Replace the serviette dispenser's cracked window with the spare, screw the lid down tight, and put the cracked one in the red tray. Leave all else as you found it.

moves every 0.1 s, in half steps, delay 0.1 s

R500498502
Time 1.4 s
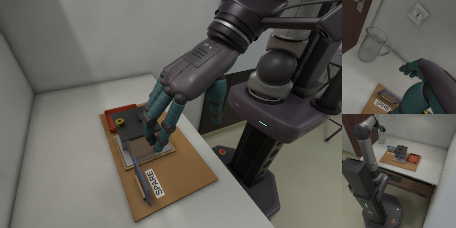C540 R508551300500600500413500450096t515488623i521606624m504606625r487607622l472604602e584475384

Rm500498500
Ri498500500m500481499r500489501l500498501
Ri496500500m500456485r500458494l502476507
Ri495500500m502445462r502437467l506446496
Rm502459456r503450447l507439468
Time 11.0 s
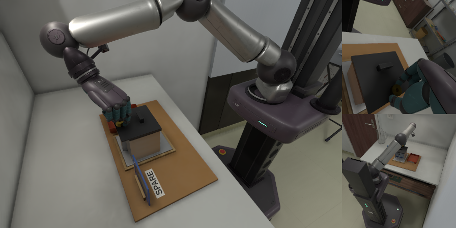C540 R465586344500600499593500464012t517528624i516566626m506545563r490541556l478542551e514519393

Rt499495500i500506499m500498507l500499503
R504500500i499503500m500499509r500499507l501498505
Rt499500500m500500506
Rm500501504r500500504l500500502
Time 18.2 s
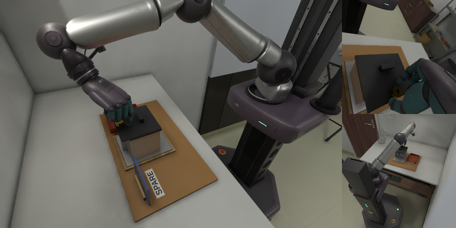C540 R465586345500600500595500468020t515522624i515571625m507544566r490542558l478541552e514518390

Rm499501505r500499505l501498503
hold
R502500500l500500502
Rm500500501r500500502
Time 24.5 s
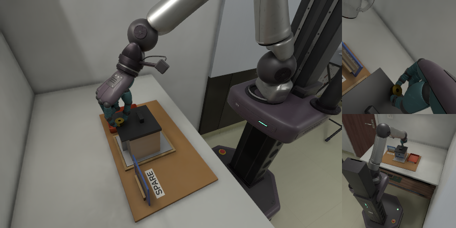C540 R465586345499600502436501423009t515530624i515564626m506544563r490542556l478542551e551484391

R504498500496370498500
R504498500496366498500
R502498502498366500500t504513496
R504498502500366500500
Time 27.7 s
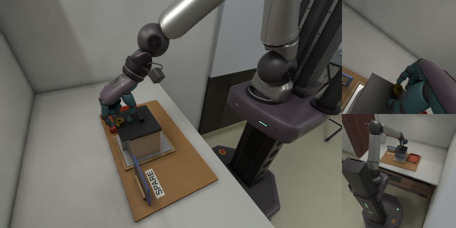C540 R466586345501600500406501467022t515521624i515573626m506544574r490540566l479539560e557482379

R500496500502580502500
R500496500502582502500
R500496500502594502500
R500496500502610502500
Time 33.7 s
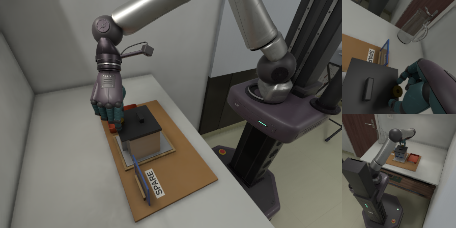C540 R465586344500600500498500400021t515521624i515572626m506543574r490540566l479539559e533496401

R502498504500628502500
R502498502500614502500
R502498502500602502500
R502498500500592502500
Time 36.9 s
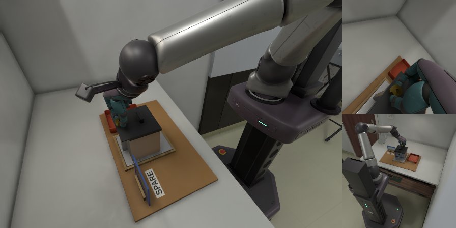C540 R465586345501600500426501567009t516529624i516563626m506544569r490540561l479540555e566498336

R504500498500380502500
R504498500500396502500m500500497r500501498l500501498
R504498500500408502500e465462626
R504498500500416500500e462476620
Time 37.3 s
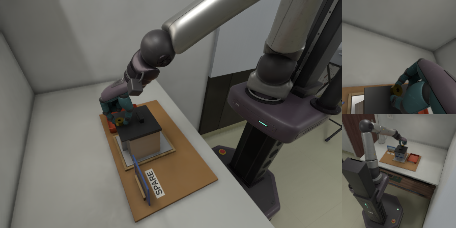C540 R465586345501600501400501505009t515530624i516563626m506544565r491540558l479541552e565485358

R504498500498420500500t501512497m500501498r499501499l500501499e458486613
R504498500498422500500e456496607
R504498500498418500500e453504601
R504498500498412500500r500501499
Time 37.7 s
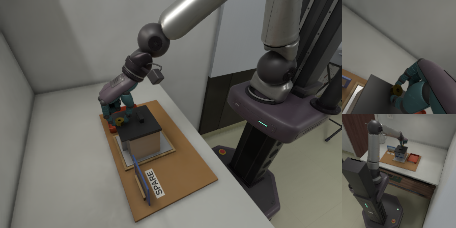C540 R465586344500600501409501459009t515530624i516563626m506545563r490541557l478542551e558482377

R504498500498408500500
R504498500498398500500
R504498500496384500500
R504498502496372498500
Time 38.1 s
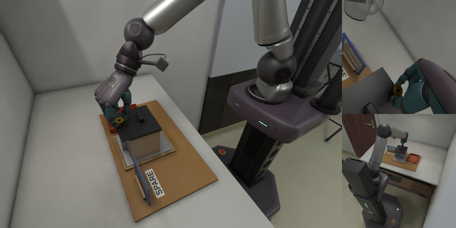C540 R465586344499600502445501417009t514530624i515563626m506545563r490542556l478542551e549485392

R502498502496366498500
R502498502498366498500t503513496r500501499
R502498502500366500500e403588489
R504498502500366500500
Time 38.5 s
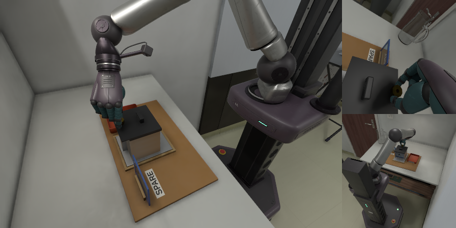C540 R465586344499600500521500402010t515529624i516562626m506545563r490542556l478542551e533497401

R504498502500366498500
R504498504500376498500t501507499i501492498
R502498504502392498500t499500500i500499500
R502498504502422498500t500498500i500502500
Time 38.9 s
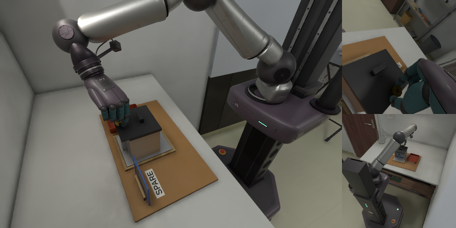C540 R465586344499600499583500444010t515528624i516563626m506545563r490543556l478542551e519511394

R502498502t500496500i500504500
R502498502500484500500t500491500i500510499m500500502r500499502l500499501
R504498500500496500500t500494500i500510499m500497504r500497503l500499503
Rt500497500i500505499m500498508r500498506l500499503
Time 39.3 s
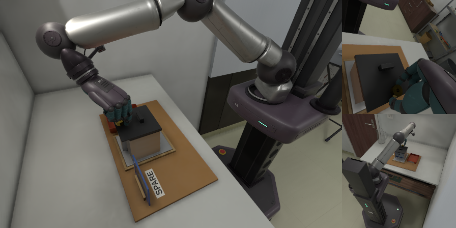C540 R465586345500600500595500468020t515522624i515570626m506545564r490542557l478541552e515517388

Rm500499507r500499504l501498506
R502500500i500498500m500501506r500500503l500500503
Rm500501504r500500502l500500503
R502500502500514500500r500500502l500500502
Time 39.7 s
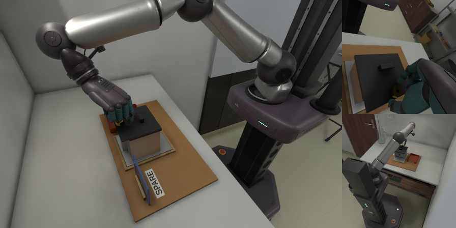C540 R465586344500600500595500468022t515521624i515573625m507543572r490540562l478540557e515517388

R502498502500540500500r500500502
R502498502500574500500r500500502
R502498500500604502500r500500502l501500501
R502498500500622500500r500500502
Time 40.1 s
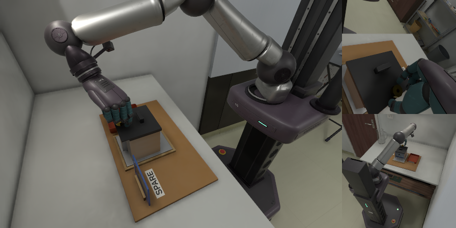C540 R465586344500600500583500444022t515521624i515572625m507544574r490540564l478539559e517514392

R502498500498632500500
R502498502498636500500
R502498502498638502500
R502498502500638502500
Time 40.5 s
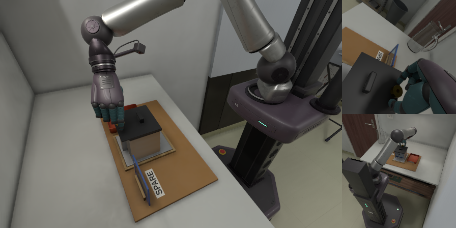C540 R465586344500600500520500402022t515521624i515572625m507544574r490540566l479539559e529501401

R502498502500636502500
R502498502500628502500
R502498502500616502500
R502498502500604502500
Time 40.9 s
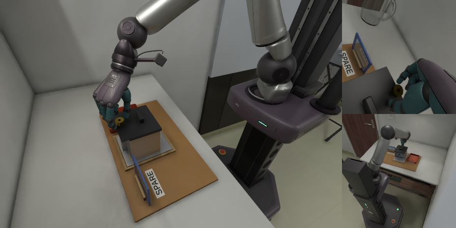C540 R465586344501600501445501417022t515521624i515572625m507544574r490540566l479539559e545487396

R502496502500594502500
R502496500500586502500
R502496498500580502500e552492393
R500496498502578502500e548502391
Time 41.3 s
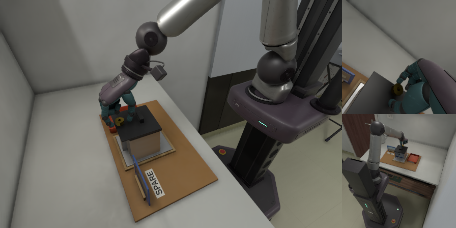C540 R466586345501600500409501459022t515521624i515572625m507544574r490540566l479539559e556482382

R500496500502580502500
R500496500502582502500e542522383
R500494500502586502500
R498494502502600502500
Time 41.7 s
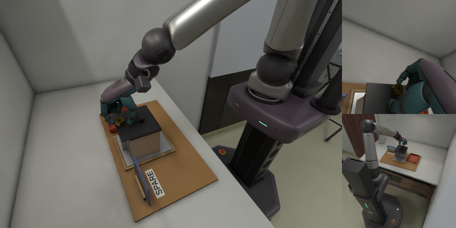C540 R466586344501600499400501505022t515521624i515572625m507544574r490540566l479539559e564484363

R500496502504616500500
R500496500504628500500
R500496500504634500500
R502498500502636500500
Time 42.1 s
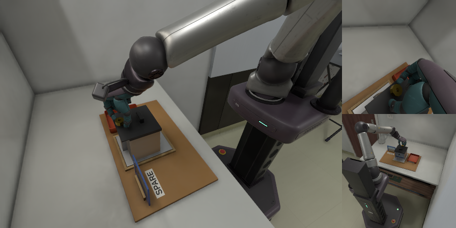C540 R465586345501600499426501567022t515521624i515572625m507544574r490540566l479539559e568494341

R502498500502636500500
R502500500502636498500
R502500500500634498500t500505500i500496500
R504502502500620498500i500495500
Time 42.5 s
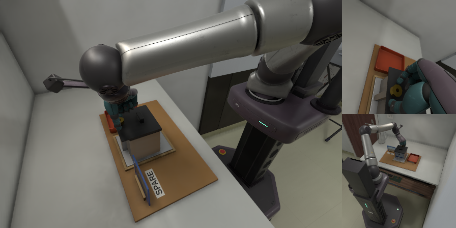C540 R465585344499600500497500600022t515521624i515572625m507544574r490540566l479539559e557511328

R504500502500598498500
R504500502500560496500t500504500i500495500
R502500502498522496500t500504500i500495500
R502500502498480498500t500504500i500495500
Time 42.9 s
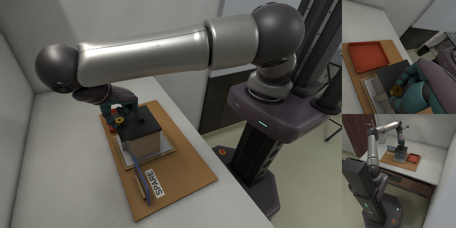C540 R465585344499600501548500588013t515527624i516566626m507544574r490540566l479539559e542521329

R502500502498446498500t500504500
R502498500500412500500t500504499i500495499
R502498500500388500500t500509497i501490497m500500497r500500497l500500498
R502498502500372500500t500513496i502485495
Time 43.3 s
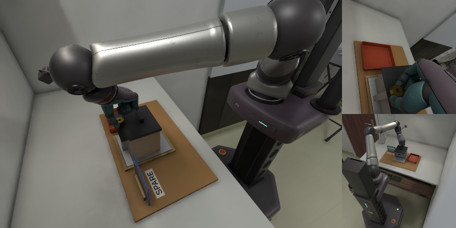C540 R465586344500600500516500599010t515529624i515564626m507544574r490540566l479539559e547518328

R502498502500366500500m500500497r500500497l501500497
R502498502502364500500t501514496i503485495m500500497r500500497
R502498500502364502500m500500497r500500497l501500498
R502500500500364502500i502486496m500500497r500500497l500500498
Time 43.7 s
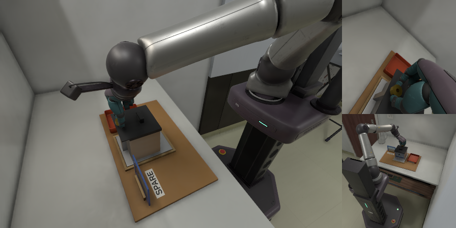C540 R465586345501600500442501581009t515530624i516563625m507544570r490540562l479540556e564503332

R504500500498366500500m500500497r500500497l500500498
R504500500500380502500
R504498500500396502500m500500497r500501497l500501498
R504498500500408502500e467462626
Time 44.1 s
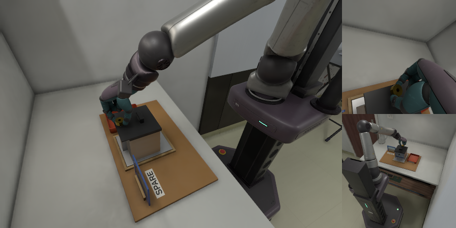C540 R465586344501600500402501520008t515530624i515564625m507544566r491540559l479540554e567487352

R502498502498414502500m500500497l500501498e462474620
R502498502498418502500
R502498502498422502500t501512497m500501498r499501499l500501499e456494607
R502498502500420500500
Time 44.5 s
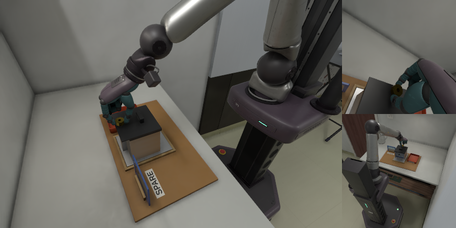C540 R465586344500600501405501470008t515531624i515564626m507544563r491541557l479541552e560482372

R502498500498414500500
R502498502498408500500r500502499
R502496502496400500500
R502496500498386500500e423546573
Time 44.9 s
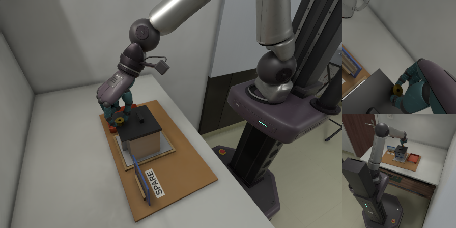C540 R465586344500600502431501427009t514530624i515564626m507545562r490542556l478542551e552484389

R502496500498374500500
R502498502498368500500
R502498502498366498500
R502498502498366498500t503514496
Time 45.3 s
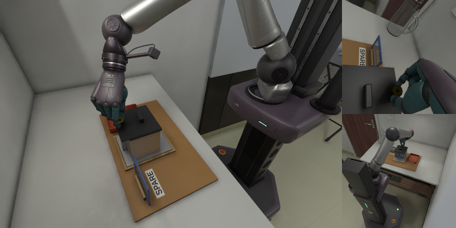C540 R465585344499600501499501400009t514530624i515563625m507545562r490543556l478542551e538492400

R502496502498366498500
R502496502500366498500
R502496502500374498500
R502498500502392498500
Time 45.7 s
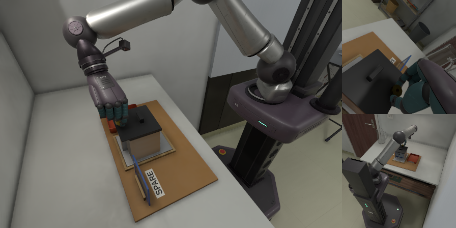C540 R465585344499600499571500429009t515530624i515563625m507545562r490543556l478542551e522508398

R502498500502420500500
R502496500502454500500
hold
hold
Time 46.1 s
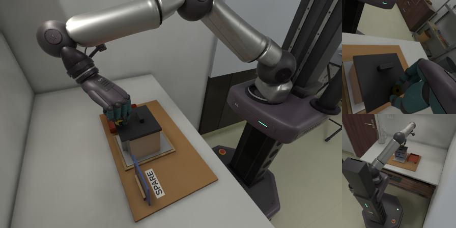C540 R465585344500600499594500467009t516530624i515563625m507545562r490543556l478542551e515517390

R502500500500498500500
hold
hold
R502494500500504500500
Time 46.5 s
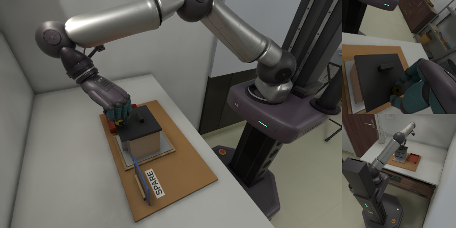C540 R465585344500600499595500468009t516530624i515563625m507545562r490543556l478542551e515517389

R502490500500510500500
R502484502500522500500t500514496
R502480502500534500500
R502480502500544500500
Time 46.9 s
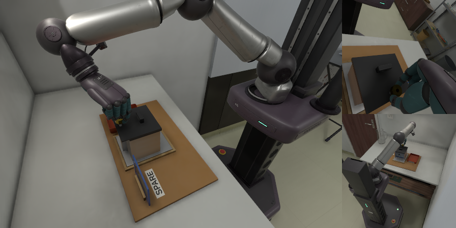C540 R465583344500600500592500461009t515530624i515563625m507545562r490543556l478542551e515516390

R502480502500544500500
R504486500500532500500
hold
hold
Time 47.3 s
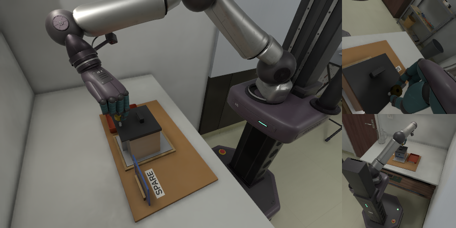C540 R465581345500600500581500441009t515530624i515563626m507545562r490543556l478542551e518512394

hold
hold
R508494505500504500500
R515488509500510500500
R535482518500520500500
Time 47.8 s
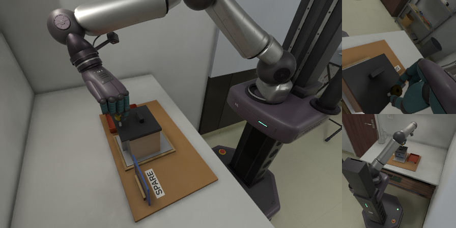C540 R466580345500600500579500439009t515530624i515563626m507545562r490543556l478542551e519511395

R554480528500530500500
R581482542500538500500e589412542
R601490551500544500500
R612496558500546500500
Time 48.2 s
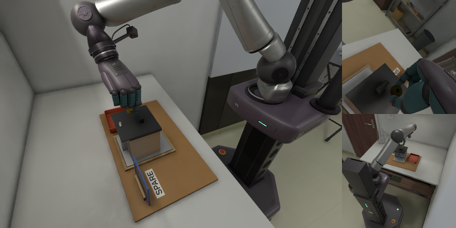C540 R476577350500600500567500426009t515530624i515563626m507545562r490543556l478542551e528501401

R614500560500548500500
R612502558500548500500
R608508556500548500500
R595524549500546500500
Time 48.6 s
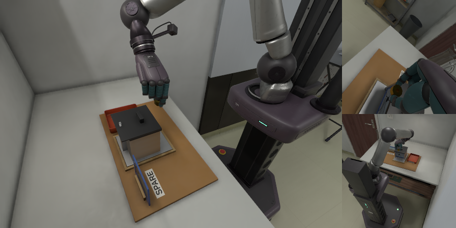C540 R495577360500600500544500410009t515530624i515563626m507545562r490543556l478542551e551485406

R577546540500546500500
R552576526500546498500
R531600516500546498500
R513618509500548500500
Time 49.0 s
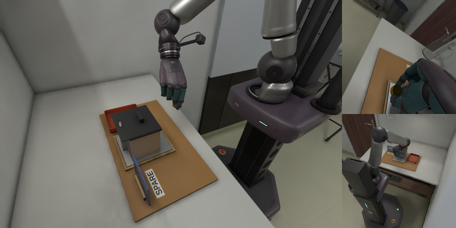C540 R507587366500600500517500401009t515530624i515563626m507545562r490543556l478542551e566479404

R506624504500546500500
R502614502500542500500
R502598500500534500500
R502572500502524502500
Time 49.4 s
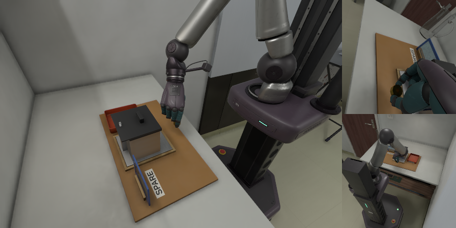C540 R508607367501600500490500400009t515530624i515563626m507545562r490543556l478542551e557484410

R502546500t501511497i502489496
R502524500t500504499i500496499
Rt500499500i500501500
R502502500500500500500t500497500i500503500
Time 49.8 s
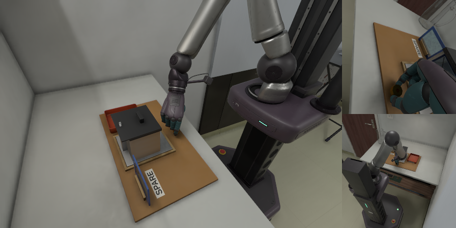C540 R508616367500600501483501402010t514529624i515564626m507545562r490543556l478542551e550488415

Rt500495500i500505500
Rt500492500i500509500m500499505r500498504l500499501
Rt501494500i500506500m500499506l501498505
Rt501497500m499500507r500498507l500499504
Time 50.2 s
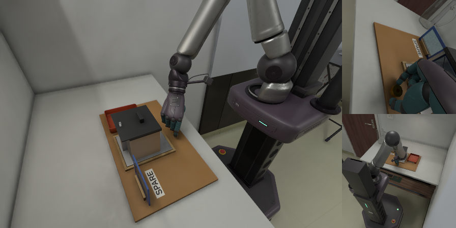C540 R508616367500600501483501402020t514523624i515571626m507544565r490542558l478541552e549488415

Rm499500506l500499503
Rm500500505r500500504l500500502
Rm500500502r500500502
Ri500499500m500500502r500500502l500500502
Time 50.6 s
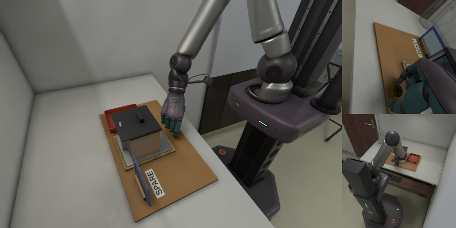C540 R508616367500600501483501402022t515521624i515573625m506544572r490541564l478540557e549488415

Rm500500502r500500502
Rl500500502
hold
R500492500
R500480500l501499501
R500462500500504500500
R502444500500512500500
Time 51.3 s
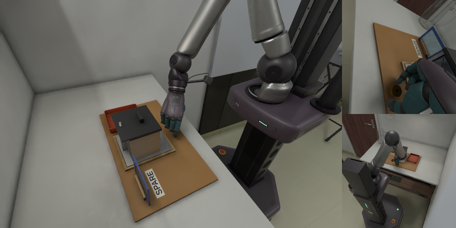C540 R508615367500600501483501402022t515521624i515572626m506544574r490541566l478540559e550488414

R502426502500522500500
R502410500500532500500
R502400500498540500500
R502396500498544500500
